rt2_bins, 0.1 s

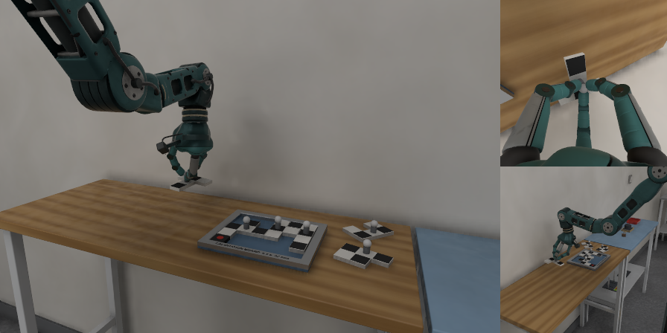R 560 -131 104, 43 24 -87, 81 33 48, 9, tips 0 -13 152, 11 6 152, -11 6 152. Camera -274 -293 328, 97 0 -24, 0 -100 1

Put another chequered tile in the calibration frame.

0 127 122 129 130 128 112 255 128 128 128 128 128 128 128 128 128
